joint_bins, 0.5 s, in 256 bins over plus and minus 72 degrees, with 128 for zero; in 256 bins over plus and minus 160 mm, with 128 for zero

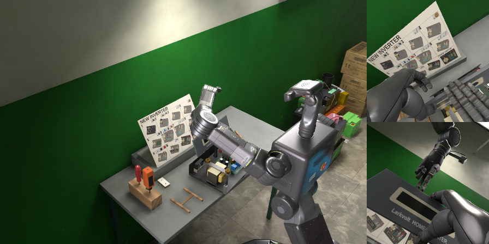R joints 9 4 -42 114 -65 -36 63, 485 21 224, 90 19 -40, 40 5 92, 96, tips 15 -1 126, 22 114 121, 3 109 125, -12 110 120, -28 113 96. L joints 119 21 -111 82 102 -76 65, 514 73 311, -33 -4 -94, -94 -11 33, 32, tips 15 -23 124, 24 -70 126, 6 -70 125, -10 -40 66, -22 -39 59. Torso joints 367. Base. Camera -476 1190 1375, 59 -57 -57, -70 -71 -1

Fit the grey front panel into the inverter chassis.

128 128 128 128 128 128 128 220 128 128 128 128 128 128 128 128 128 128 128 128 128 128 128 125 126 128 128 128 129 128 85 128 128 128 128 128 128 128 128 128 128 128 128 128 128 128 128 128 128 128
